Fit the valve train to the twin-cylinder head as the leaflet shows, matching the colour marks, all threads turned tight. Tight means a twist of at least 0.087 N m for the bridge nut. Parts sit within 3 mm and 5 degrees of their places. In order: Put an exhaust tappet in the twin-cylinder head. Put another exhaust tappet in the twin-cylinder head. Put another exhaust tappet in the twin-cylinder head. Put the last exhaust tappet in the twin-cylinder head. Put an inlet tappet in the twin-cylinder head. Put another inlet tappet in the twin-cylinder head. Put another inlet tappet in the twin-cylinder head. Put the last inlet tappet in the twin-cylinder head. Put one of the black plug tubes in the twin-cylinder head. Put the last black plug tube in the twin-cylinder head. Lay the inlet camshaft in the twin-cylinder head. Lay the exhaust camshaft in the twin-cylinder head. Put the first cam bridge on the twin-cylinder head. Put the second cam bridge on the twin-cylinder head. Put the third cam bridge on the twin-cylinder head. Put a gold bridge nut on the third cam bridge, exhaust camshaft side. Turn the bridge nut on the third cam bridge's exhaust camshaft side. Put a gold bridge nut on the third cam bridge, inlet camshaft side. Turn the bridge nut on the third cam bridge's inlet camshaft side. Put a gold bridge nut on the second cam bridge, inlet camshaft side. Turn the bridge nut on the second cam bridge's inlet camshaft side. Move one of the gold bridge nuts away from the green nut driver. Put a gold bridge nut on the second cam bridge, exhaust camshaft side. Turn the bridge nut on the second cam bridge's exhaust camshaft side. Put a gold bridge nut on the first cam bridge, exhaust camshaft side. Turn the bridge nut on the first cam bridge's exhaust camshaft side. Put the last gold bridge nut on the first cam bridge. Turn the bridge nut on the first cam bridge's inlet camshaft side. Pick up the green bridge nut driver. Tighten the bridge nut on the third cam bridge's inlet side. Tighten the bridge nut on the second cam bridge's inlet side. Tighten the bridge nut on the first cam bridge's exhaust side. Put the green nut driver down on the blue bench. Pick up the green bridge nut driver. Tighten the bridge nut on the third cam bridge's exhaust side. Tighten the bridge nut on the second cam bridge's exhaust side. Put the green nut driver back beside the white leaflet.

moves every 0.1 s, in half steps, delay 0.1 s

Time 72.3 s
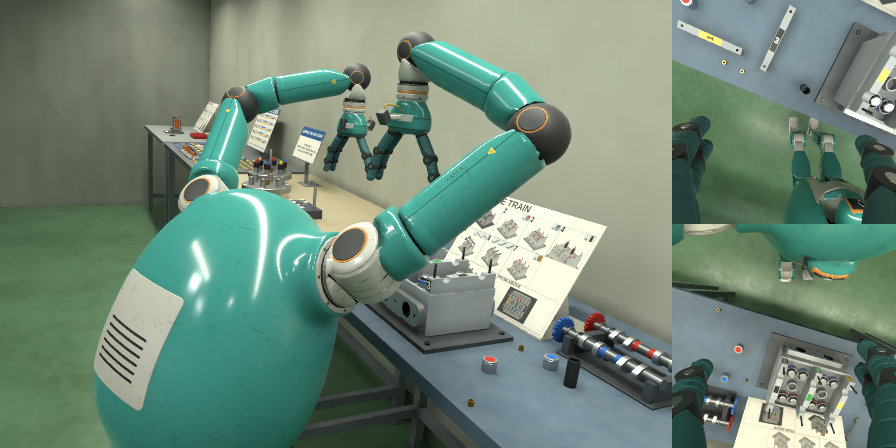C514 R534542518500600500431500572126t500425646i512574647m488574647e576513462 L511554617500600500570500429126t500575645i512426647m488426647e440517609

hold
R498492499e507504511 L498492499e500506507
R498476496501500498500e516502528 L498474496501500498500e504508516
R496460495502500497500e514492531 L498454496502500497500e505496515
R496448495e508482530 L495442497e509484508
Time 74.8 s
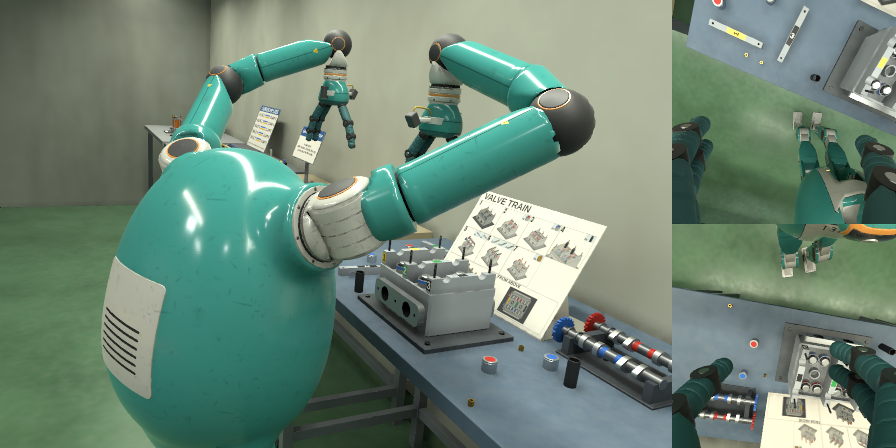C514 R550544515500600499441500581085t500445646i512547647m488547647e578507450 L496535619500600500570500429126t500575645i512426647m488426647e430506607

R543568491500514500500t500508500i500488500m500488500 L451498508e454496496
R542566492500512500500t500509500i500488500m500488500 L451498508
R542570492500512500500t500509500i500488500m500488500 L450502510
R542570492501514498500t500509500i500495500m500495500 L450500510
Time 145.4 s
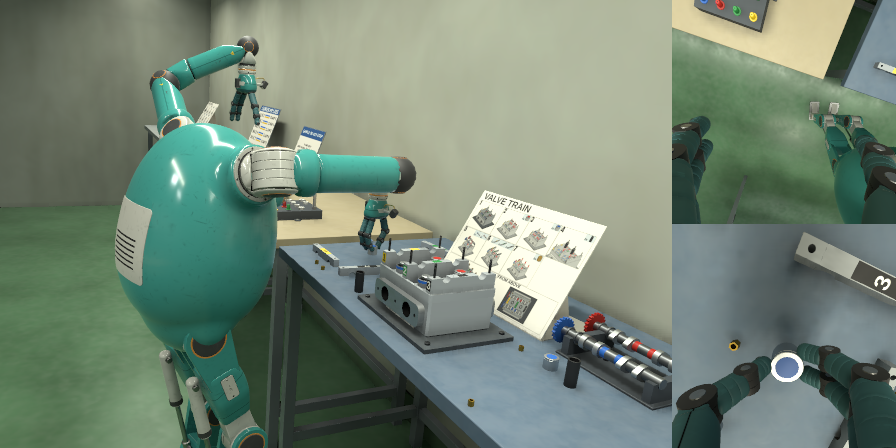C514 R536618672500600500428500431023t500481645i512520647m488521646e542551598 L423535740500600500564500423126t500575645i512426647m488426647e361511717

R513434426500508500500e524456427
R515438423500508500500e520458421
R515444418499508502500e517464419
R515450414499508502500
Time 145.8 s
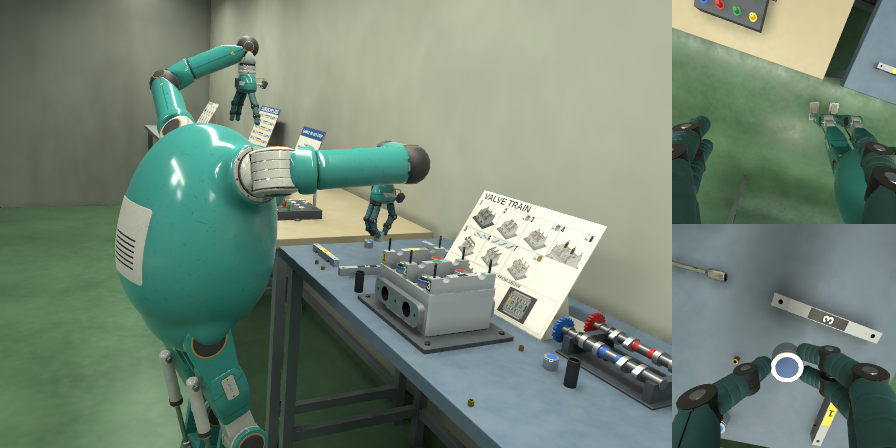C514 R539603657501600501424501434023t500481645i512520647m488521646e547542582 L423535740501600500564500423126t500575645i512426647m488426647e361511717

R518450413499508502500
R518454411499508502500
R517458410499508502500
R517460410499508502500
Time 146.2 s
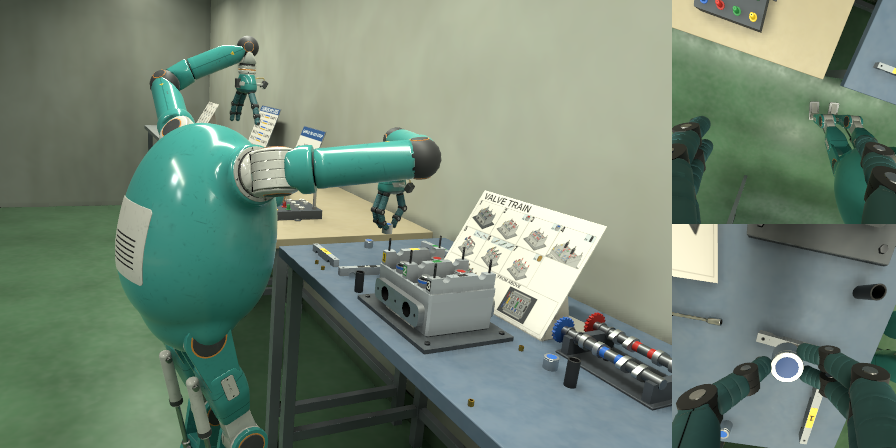C514 R543593638500600501421500439023t500481645i512520647m488521646e549536562 L423535740500600500564500423126t500575645i512426647m488426647e361511717

R518462409499508502500
R518466409500506500500e476474411
R518468409498506499500
R517470406497508501500
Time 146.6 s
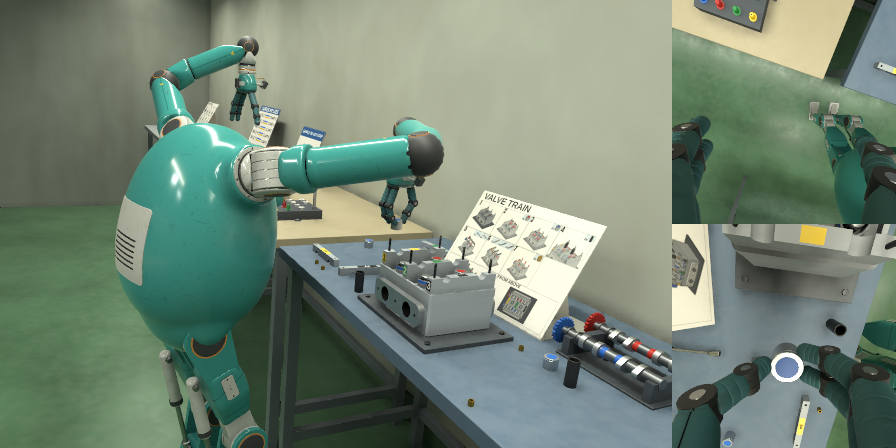C514 R547584618500600501417501444023t500481645i512520647m488521646e545531542 L423535740500600500564500423126t500575645i512426647m488426647e361511717

R517474404499508502500
R519476405500508500500
R519480405500508500500
R517486404499508502500
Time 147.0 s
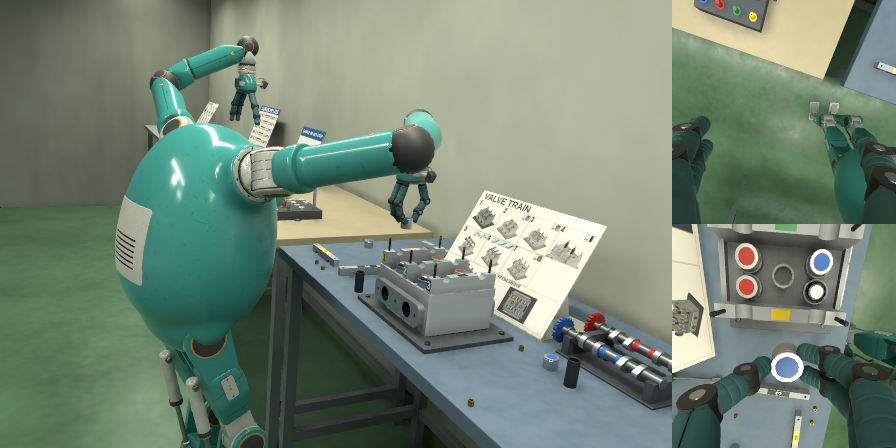C514 R551578597500600501414500449023t500481645i512520647m488521646e536527523 L423535740500600500564500423126t500575645i512426647m488426647e361511717

R518492402499508502500
R520498403500508500500
R519510405500508500500
R518528409500508500500
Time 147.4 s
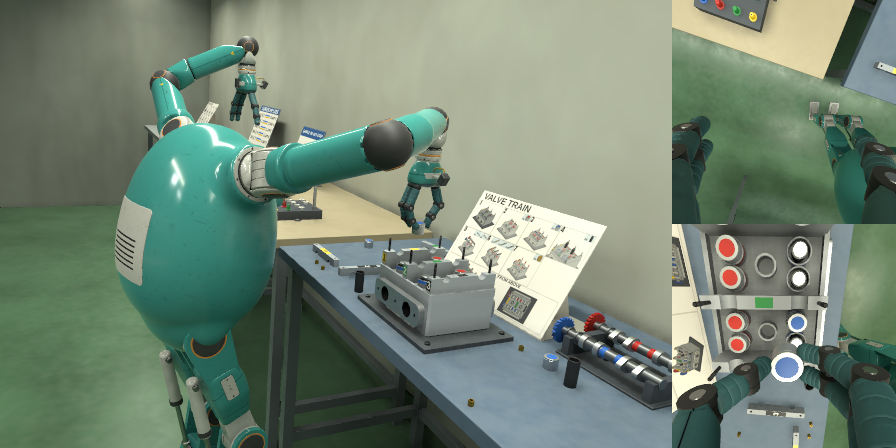C514 R555576575499600501411500455023t500481645i512520647m488521646e523525507 L423535740500600500564500423126t500575645i512426647m488426647e361511717

R515544423498506499500
R512558448498504499500
R506558474
R503546490
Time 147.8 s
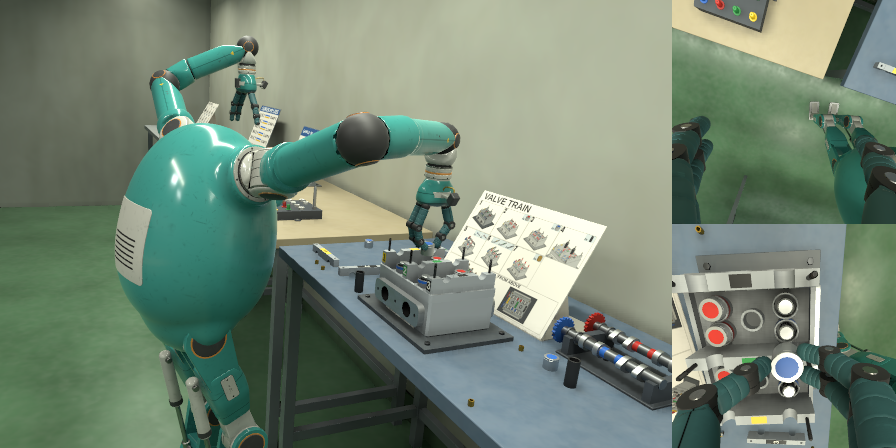C514 R559586559499600501409500459023t500481645i512520647m488521646e512522499 L423535740500600500564500423126t500575645i512426647m488426647e361511717

R501528498
hold
R500502500
hold
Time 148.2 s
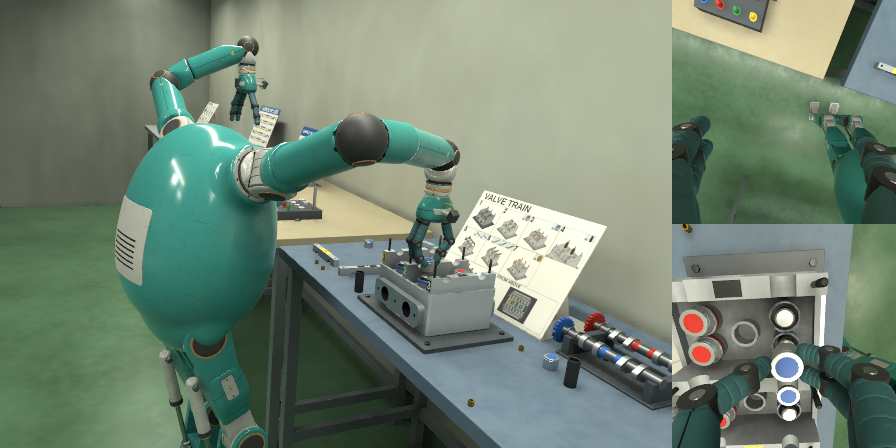C514 R559593558499600501409500459023t500481645i512520647m488521646e512522499 L423535740500600500564500423126t500575645i512426647m488426647e361511717

hold
R500502500
R500506500500502500500
R500510500
R500510500
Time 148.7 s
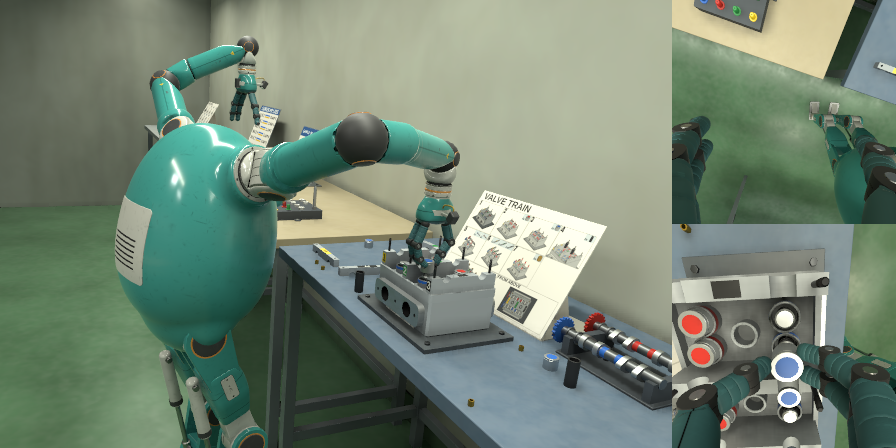C514 R559594558499600501409500460023t500481645i512520647m488521646e512522499 L423535740500600500564500423126t500575645i512426647m488426647e361511717

R499510502
R499512502
R500512500
R500510500
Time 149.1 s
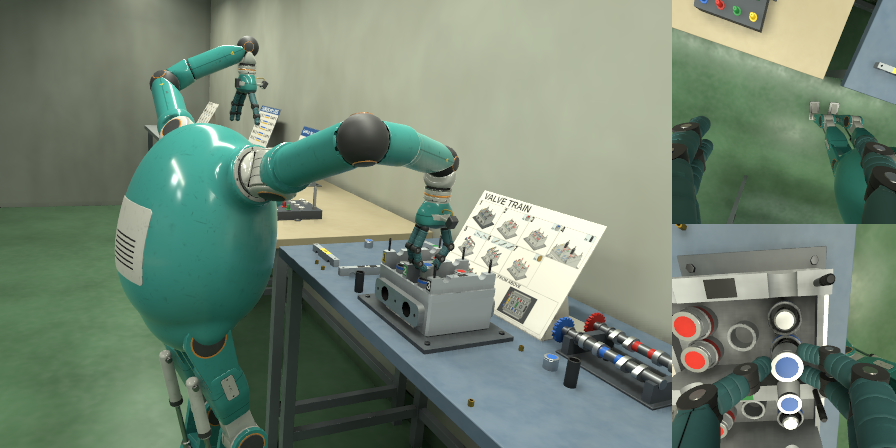C514 R559596558499600501409500460023t500481645i512520647m488521646e513523499 L423535740500600500564500423126t500575645i512426647m488426647e361511717

R501510498
R501508498
R502506501
hold
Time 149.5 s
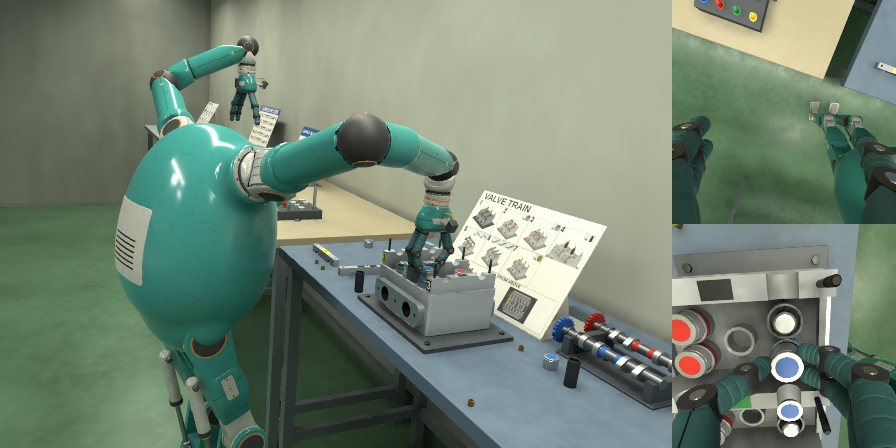C514 R559598557499600501409500460022t500481645i512520647m488521646e513523500 L423535740500600500564500423126t500575645i512426647m488426647e361511717

R499502502
R498502504
hold
R497504501
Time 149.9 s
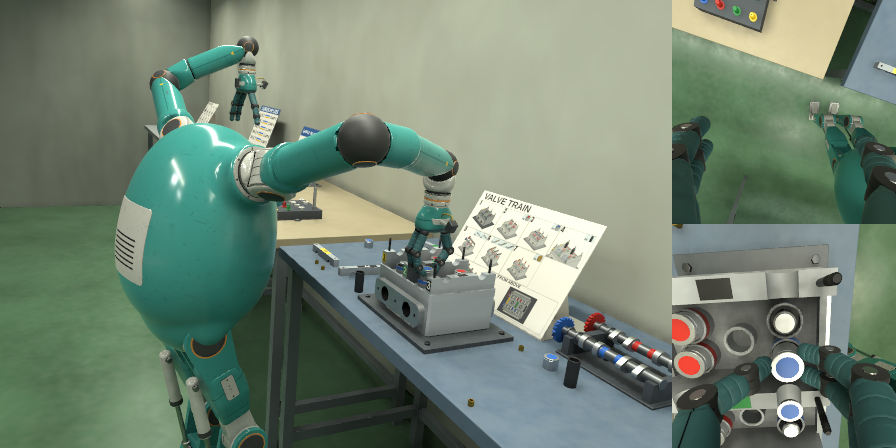C514 R559598558499600501408500460022t500481645i512520647m488521646e513523500 L423535740500600500564500423126t500575645i512426647m488426647e361511717

hold
R498504499
R500504500
hold
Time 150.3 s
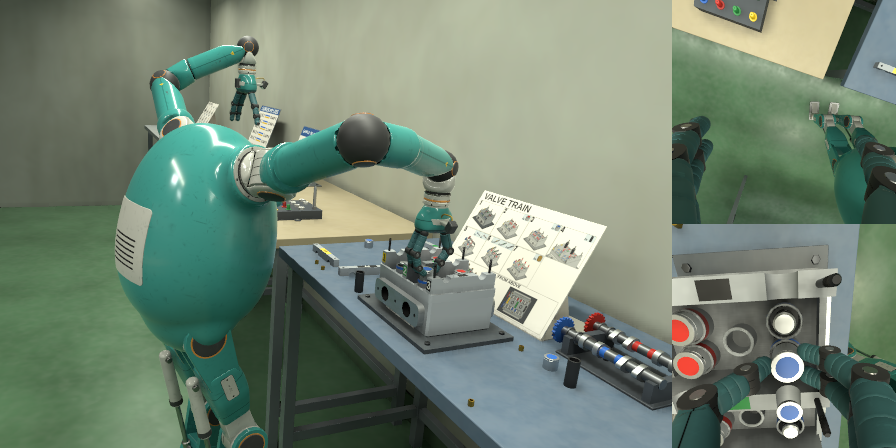C514 R559598557500600501409500460022t500481645i512520647m488521646e513523500 L423535740500600500564500423126t500575645i512426647m488426647e361511717

R501504503
R501506503
R499510502
R499512502
R501514503i500495498
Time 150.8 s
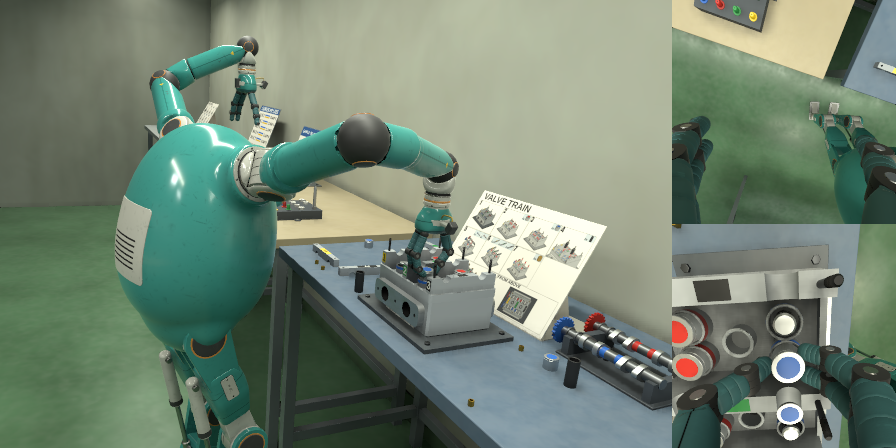C514 R559599557499600501408500460022t500482645i512521647m488521646e513523500 L423535740500600500564500423126t500575645i512426647m488426647e361511717

R501498503
hold
hold
hold
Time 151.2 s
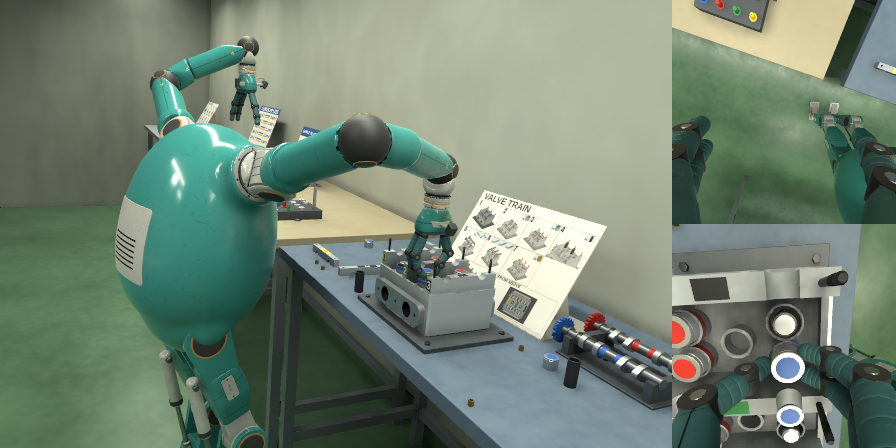C514 R559600558499600501409500460022t500481645i512520646m488521646e513523500 L423535740500600500564500423126t500575645i512426647m488426647e361511717

hold
hold
R501496503499500502500
R501492503498500504500
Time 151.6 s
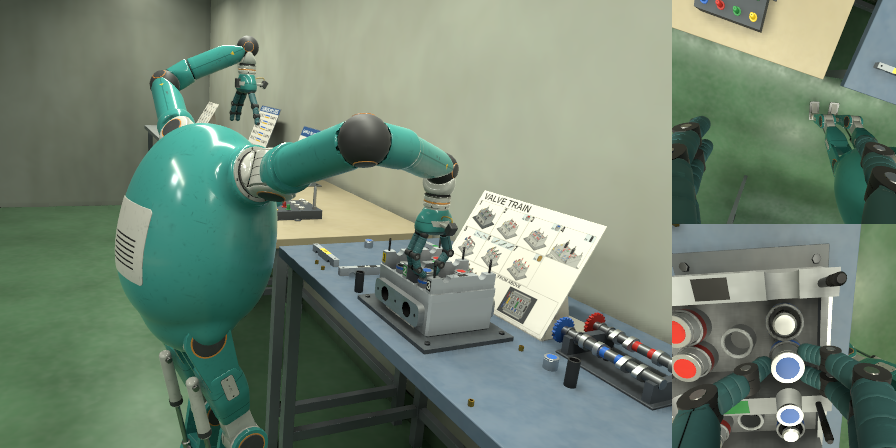C514 R559600557499600501409500460022t500481645i512520646m488521646e513523500 L423535740500600500564500423126t500575645i512426647m488426647e361511717

R501490503496500505500
R501490503494500504500
R501496503
R502504501
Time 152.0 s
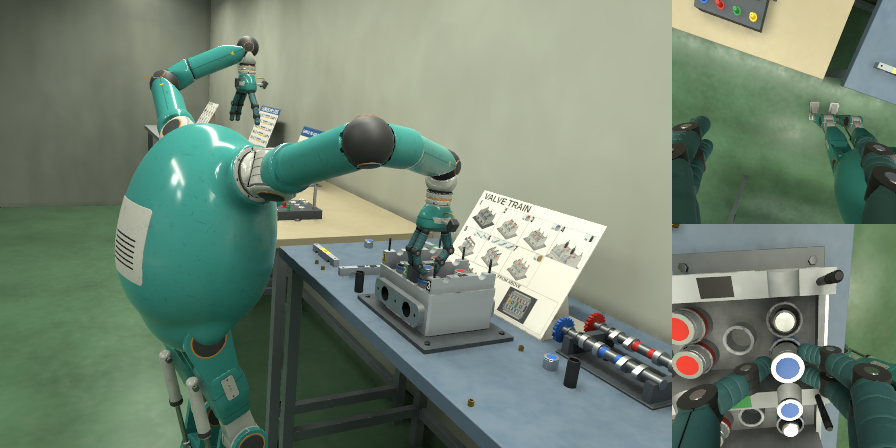C514 R559598558496600498409496460022t500481645i512520646m488521646e515524501 L423535740500600500564500423126t500575645i512426647m488426647e361511717

R502506501
R501504503
R498502504
R496502503
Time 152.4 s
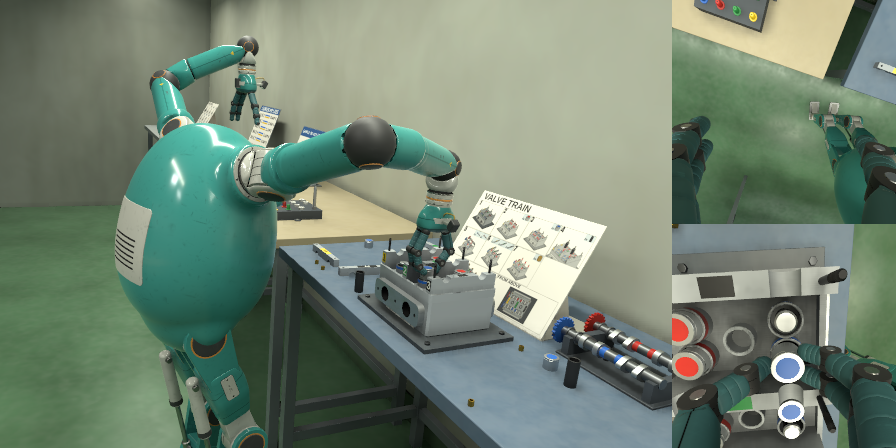C514 R559598558496600497409496460022t500481645i512520646m488521646e516524501 L423535740500600500564500423126t500575645i512426647m488426647e361511717

R497502501
R496502498
R499502497
R502502496
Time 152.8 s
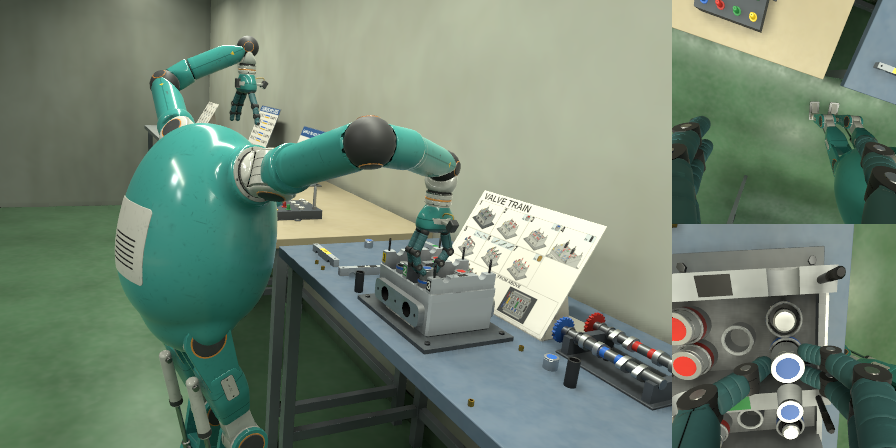C514 R559599558497600498409496460022t500481645i512520646m488521646e516524501 L423535740500600500564500423126t500575645i512426647m488426647e361511717

R503502499
R504502502
R503502504
R502502505
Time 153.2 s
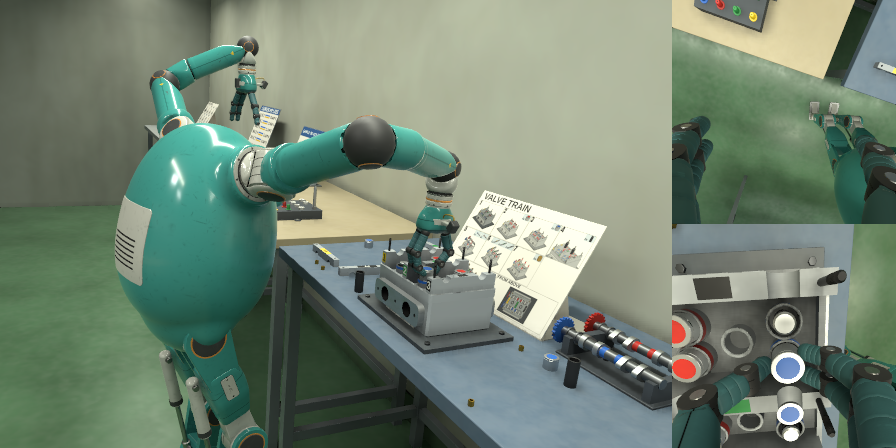C514 R559599558496600498409496460022t500481645i512520646m488521646e516524501 L423535740500600500564500423126t500575645i512426647m488426647e361511717

R500502504
R498504504
R496504503
R500500500
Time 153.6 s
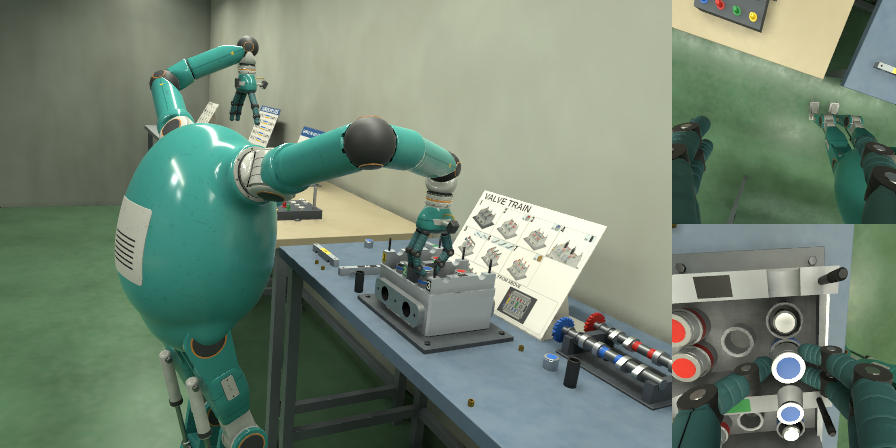C514 R559599558496600497409496460022t500482645i512521646m488521646e516524501 L423535740500600500564500423126t500575645i512426647m488426647e361511717

R499502502
hold
hold
hold
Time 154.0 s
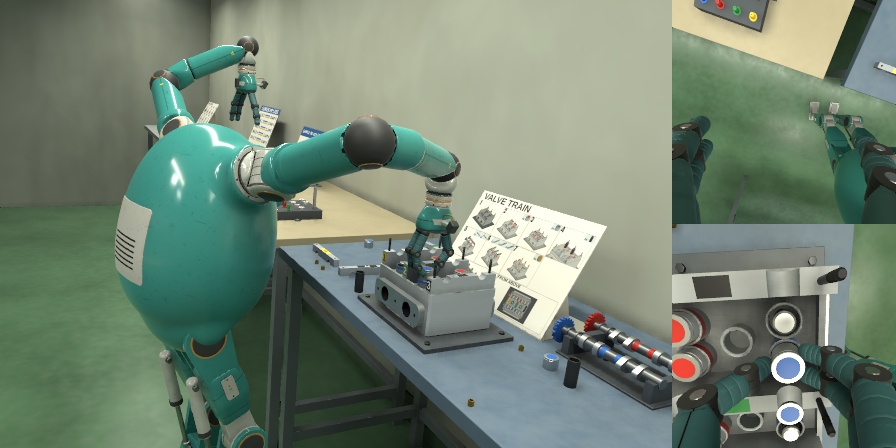C514 R559599558496600497409496460022t500481645i512521646m488521646e516524501 L423535740500600500564500423126t500575645i512426647m488426647e361511717

hold
hold
R498500504499500502500
R498496504498500504500
R500496504496500503500
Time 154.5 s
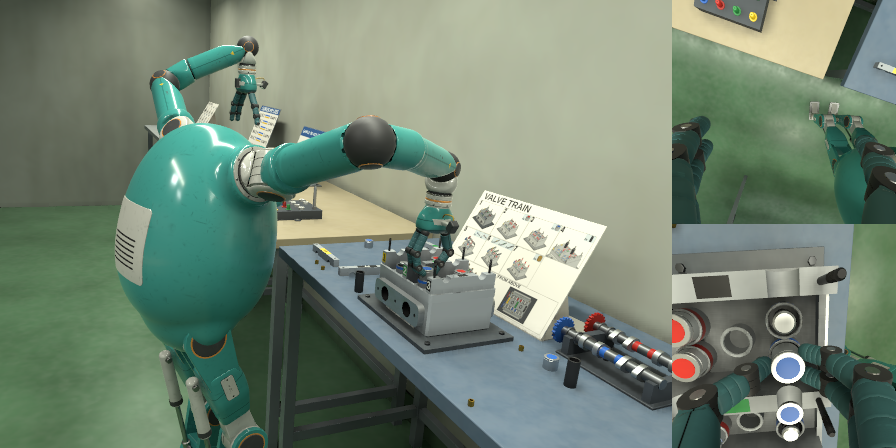C514 R559599558496600497409495460022t500481645i512520646m488521646e516524501 L423535740500600500564500423126t500575645i512426647m488426647e361511717

R500502504
R500506504
R498506504
R496506503t500506498i500496500m500495499
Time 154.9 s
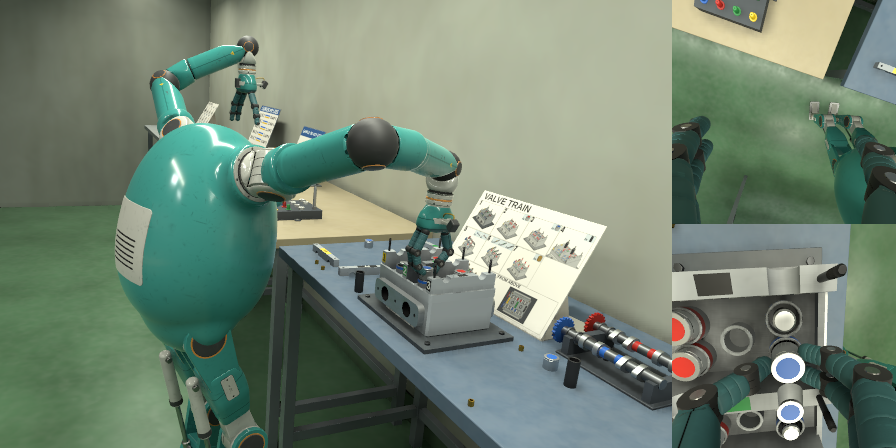C514 R559599558495600495409494460022t500481645i512520646m488521646e517524502 L423535740500600500564500423126t500575645i512426647m488426647e361511717

R495506502
R496506500
R497506496
R500504496
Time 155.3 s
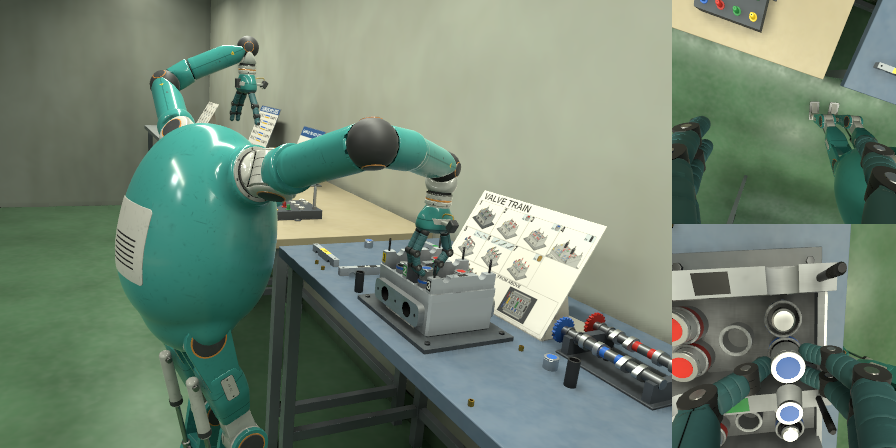C514 R559599558495600496409494460022t500481645i512521647m488520646e517524502 L423535740500600500564500423126t500575645i512426647m488426647e361511717

R503504499i500495499m500497500
R504504502
R502502505
R499500506
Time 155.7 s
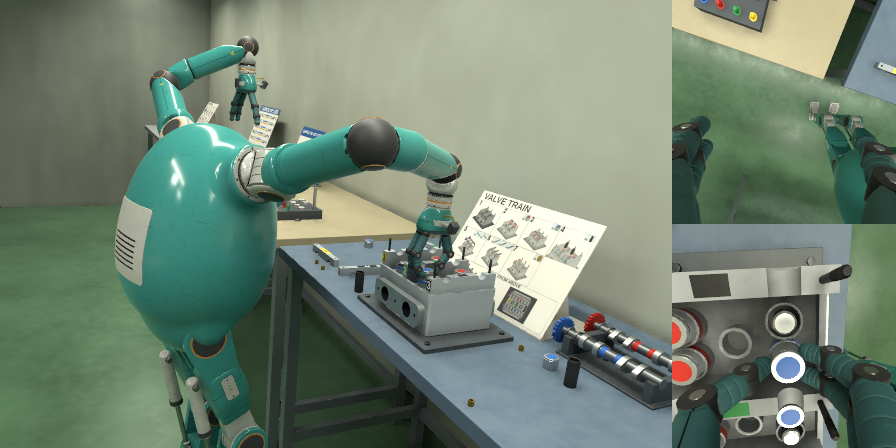C514 R559600558495600496409493460023t500481645i512521647m488521647e517524502 L423535740500600500564500423126t500575645i512426647m488426647e361511717

R497502505
R496502503
R496502500
R495502497
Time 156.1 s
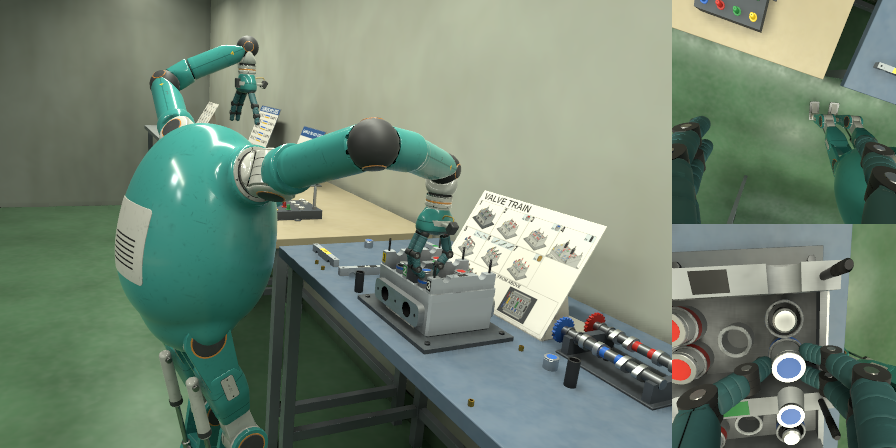C514 R559600559495600495409494460023t500482645i512521647m488521647e518525502 L423535740500600500564500423126t500575645i512426647m488426647e361511717

R497502496
R502502496
R504502497
R504502502
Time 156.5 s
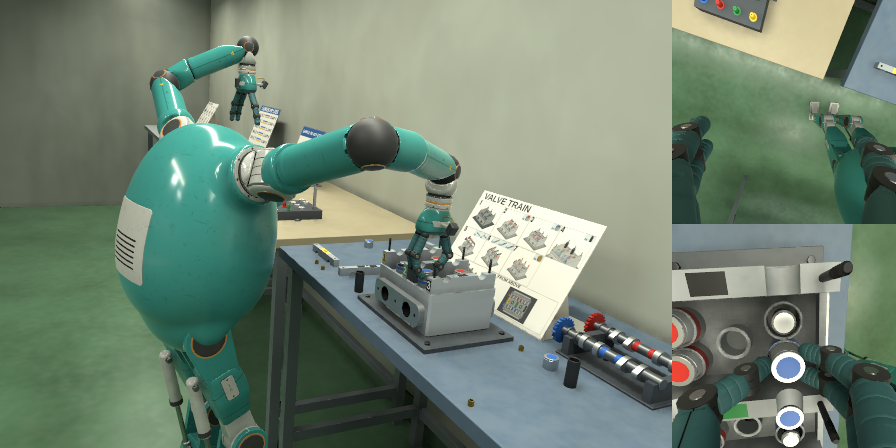C514 R559601558495600496409494460023t500481645i512521647m488520647e517524502 L423535740500600500564500423126t500575645i512426647m488426647e361511717

R501502503
R497504501
R497508501
R499510502
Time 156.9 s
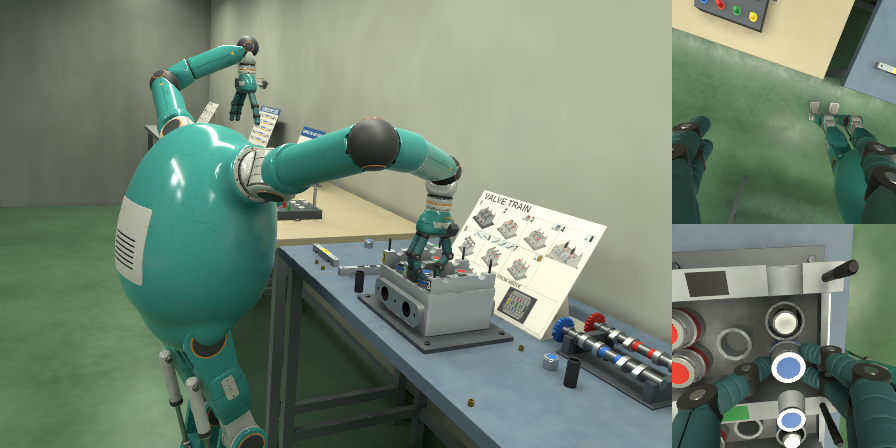C514 R559601558495600496409494460023t500481645i512521647m488520647e518525502 L423535740500600500564500423126t500575645i512426647m488426647e361511717

R499508502
R500508500
R500500500
hold
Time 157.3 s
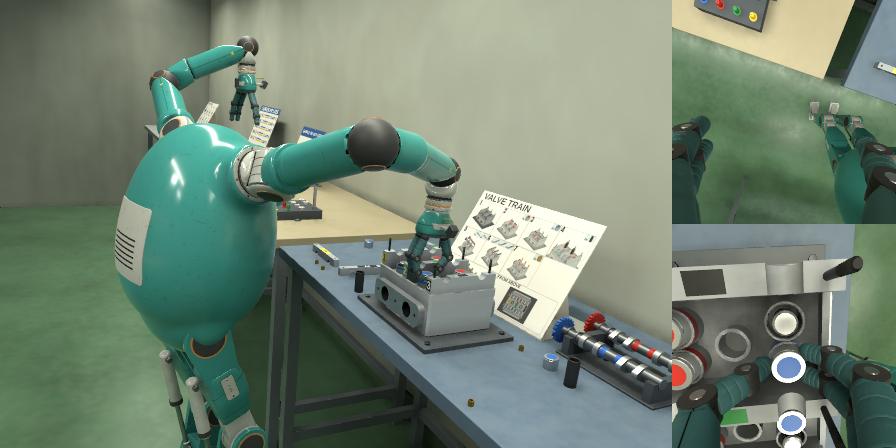C514 R559602558495600496409494460023t500482645i512521647m488521647e518525502 L423535740500600500564500423126t500575645i512426647m488426647e361511717

Rt500505498i500493498
Ri500494498
hold
hold
